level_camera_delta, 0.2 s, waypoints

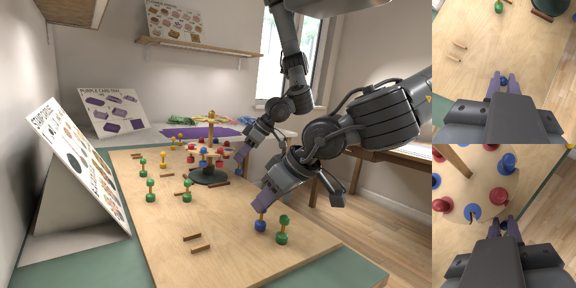R 97 245 775, -51 85 13, 25 1 97, 19. L 118 251 462, -37 85 38, 71 0 70, 19. Base. Camera 335, 2 25 97, 100 -6 0

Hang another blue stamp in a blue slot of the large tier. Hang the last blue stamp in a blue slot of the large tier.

R508485587500435500481 L496471531500501500481 B500499500
